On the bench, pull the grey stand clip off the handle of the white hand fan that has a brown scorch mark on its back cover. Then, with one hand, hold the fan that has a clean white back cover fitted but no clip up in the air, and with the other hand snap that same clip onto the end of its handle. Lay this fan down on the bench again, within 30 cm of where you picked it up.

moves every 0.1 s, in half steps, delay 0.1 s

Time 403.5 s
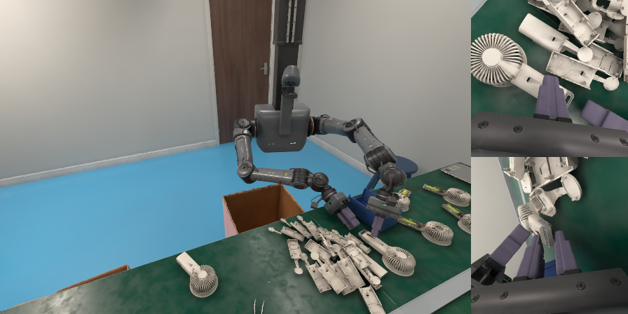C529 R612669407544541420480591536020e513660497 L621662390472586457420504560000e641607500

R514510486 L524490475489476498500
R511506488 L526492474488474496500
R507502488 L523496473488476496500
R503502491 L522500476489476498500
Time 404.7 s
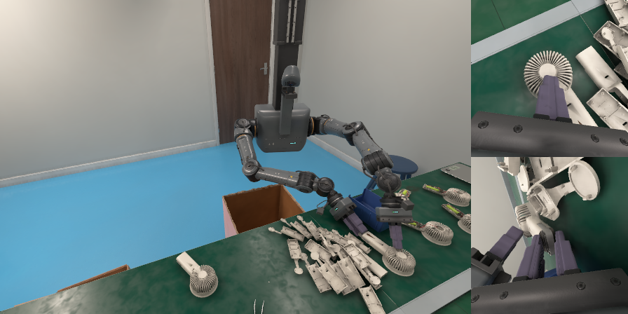C529 R616671402544541420480591535020e518658497 L632663378499576435404517522000e642610499

R500494500 L500540507e515520497
R499496503 L500544507
hold
hold
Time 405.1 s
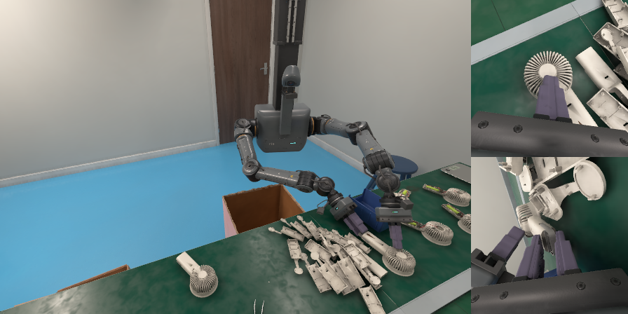C529 R616670401544541420480591536020e519658497 L632663378498575434404517522000e645610499

R499494503 L498548511
R499492503 L497554514
R499490503 L497558517
R499486503 L496560519
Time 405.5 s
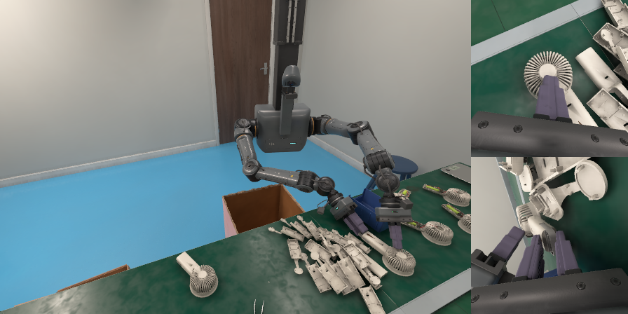C529 R616670401544541420480591536021e519658497 L632663378498574433404517521000e647610500

L496562519
hold
hold
R500482500 L497568521
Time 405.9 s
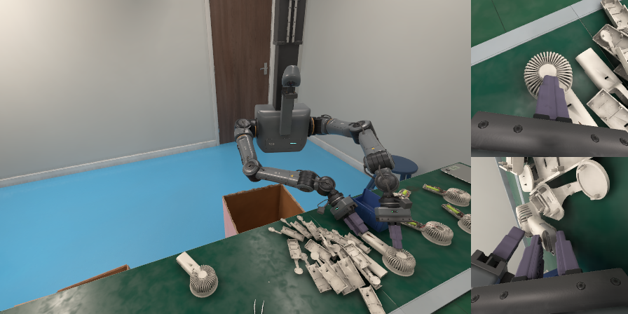C529 R616670401544542421479591537022e519658497 L632663378498573432404517521000e648610500

R500478500 L495572522
L495574522
hold
hold
